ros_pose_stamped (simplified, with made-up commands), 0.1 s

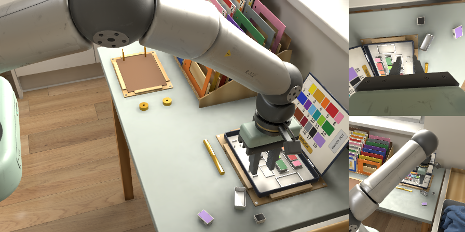R 621 -146 54, 0 0 -100, -100 -1 0, 30. Base. Camera 265 -644 726, 23 71 -67, 95 -30 0
pose: {position: {x: 0.6214, y: -0.1459, z: 0.0537}, orientation: {x: 0.711, y: -0.703, z: 0.000, w: 0.002}}
gripper: {position: 0.0304}
base: {forward: 0.0000, left: 0.0000, turn_left: 0.000}

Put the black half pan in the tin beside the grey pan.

pose: {position: {x: 0.6010, y: -0.1898, z: 0.0537}, orientation: {x: 0.711, y: -0.703, z: -0.001, w: 0.002}}
base: {forward: -0.0002, left: 0.0000, turn_left: 0.000}
